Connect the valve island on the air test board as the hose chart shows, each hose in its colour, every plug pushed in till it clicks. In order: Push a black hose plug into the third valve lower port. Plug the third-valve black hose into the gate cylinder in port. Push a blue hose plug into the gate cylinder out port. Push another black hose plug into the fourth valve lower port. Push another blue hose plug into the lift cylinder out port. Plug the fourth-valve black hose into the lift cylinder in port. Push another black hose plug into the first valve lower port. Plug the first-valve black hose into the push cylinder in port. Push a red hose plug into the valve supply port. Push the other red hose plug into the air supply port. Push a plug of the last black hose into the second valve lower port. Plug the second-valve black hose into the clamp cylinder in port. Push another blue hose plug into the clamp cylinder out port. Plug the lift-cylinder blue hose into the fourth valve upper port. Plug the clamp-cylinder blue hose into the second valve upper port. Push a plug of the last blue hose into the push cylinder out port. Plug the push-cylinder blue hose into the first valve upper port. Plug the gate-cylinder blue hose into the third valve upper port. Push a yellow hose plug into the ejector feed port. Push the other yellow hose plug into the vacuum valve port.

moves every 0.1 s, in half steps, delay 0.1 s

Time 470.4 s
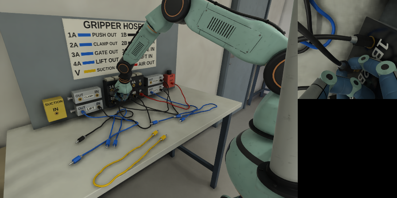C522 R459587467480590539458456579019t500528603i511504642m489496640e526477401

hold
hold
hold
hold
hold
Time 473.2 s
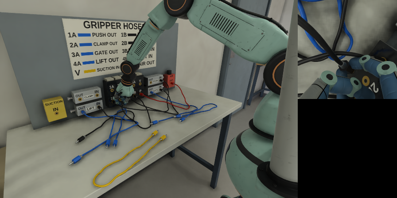C522 R461590457474592531443460571019t500528603i512505643m488496640e528473400

hold
hold
hold
hold
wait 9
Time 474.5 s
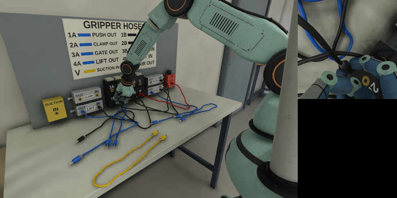C522 R461590457474592531443460571019t500528603i512505643m488496640e528473400

hold
hold
hold
hold
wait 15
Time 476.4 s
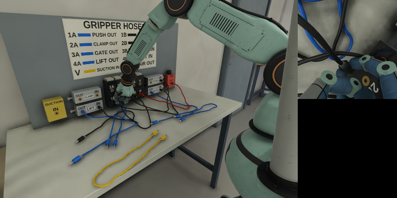C522 R461590457474592531443460571019t500528603i512505643m488496640e528473400

hold
hold
hold
hold
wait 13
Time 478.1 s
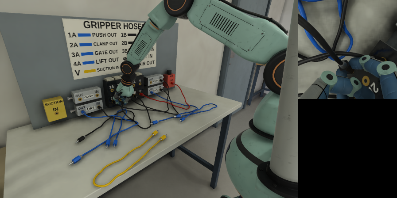C522 R461590457474592531443460571019t500528603i512505643m488496640e528473400

hold
hold
hold
hold
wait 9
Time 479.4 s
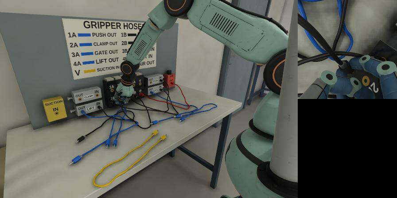C522 R461590457474592531443460571019t500528603i512505643m488496640e528473400

hold
hold
hold
hold
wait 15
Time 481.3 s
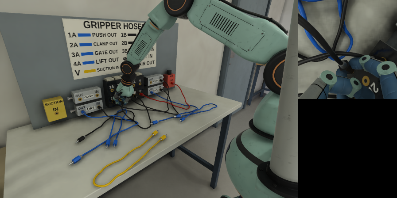C522 R461590457474592531443460571019t500528603i512505643m488496640e528473400

hold
hold
hold
hold
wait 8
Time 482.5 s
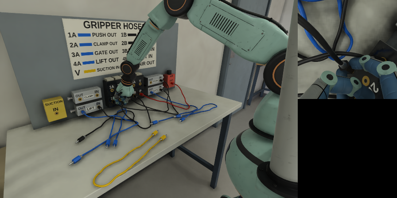C522 R461590457474592531443460571019t500528603i512505643m488496640e528473400

hold
hold
hold
hold
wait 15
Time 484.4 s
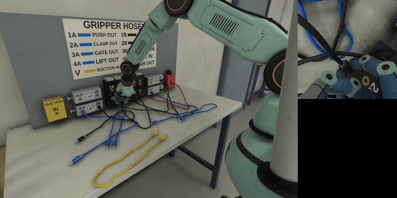C522 R461590457474592531443460571019t500528603i512505643m488496640e528473400

hold
hold
hold
hold
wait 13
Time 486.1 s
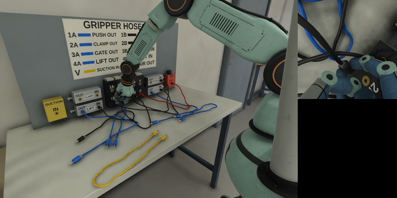C522 R461590457474592531443460571019t500528603i512505643m488496640e528473400

hold
hold
hold
hold
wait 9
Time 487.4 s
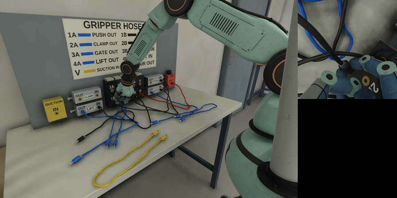C522 R461590457474592531443460571019t500528603i511505643m488496640e528473400

hold
hold
hold
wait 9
R505500503506490504500
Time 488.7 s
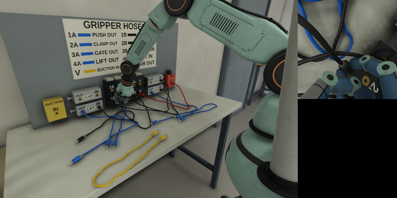C522 R461590457474592531443460571019t500528603i511506643m488496640e528473400

R510502505509480508500
R513502506507476508500
R511502507507476508500
R508502504505478509500
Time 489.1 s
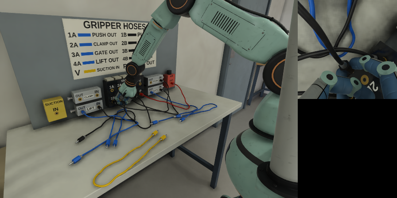C522 R463590459465588531436453560019t500528603i511506643m489496640e530471401

R506500504504484507500
R503500503504490505500
hold
R500500500501498502500
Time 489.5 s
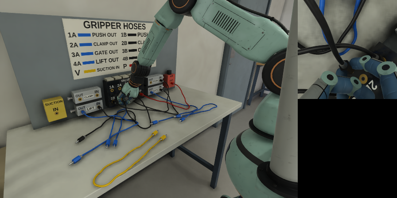C522 R464590460459586531432449552019t500528603i511506643m489496640e532470403

hold
hold
hold
hold
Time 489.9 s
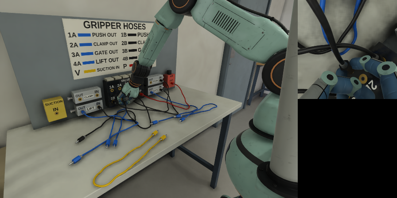C522 R464590460459586531432448552020t500528603i511506643m489496640e532470403

hold
hold
hold
hold
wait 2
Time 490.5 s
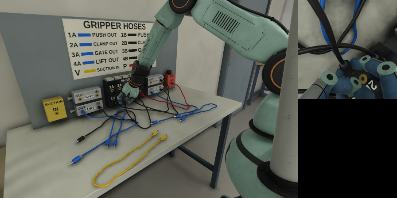C522 R464590460459586531432448552019t500528603i511506643m489496640e532470403

hold
hold
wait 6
Rt500500499i488494493m511503496
Rt500499497
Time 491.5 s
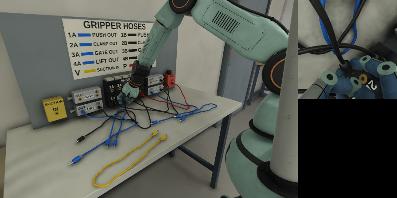C522 R464590460459586531432448552019t500528603i511507643m489496640e532470403

hold
Rt500499498
Rt500500499
hold
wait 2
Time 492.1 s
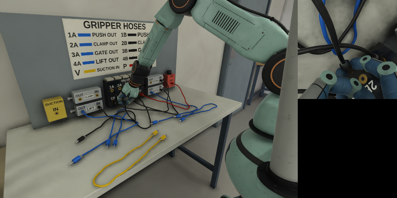C522 R464590460459586531432448552019t500528599i512507643m489495640e532470403

hold
hold
hold
hold
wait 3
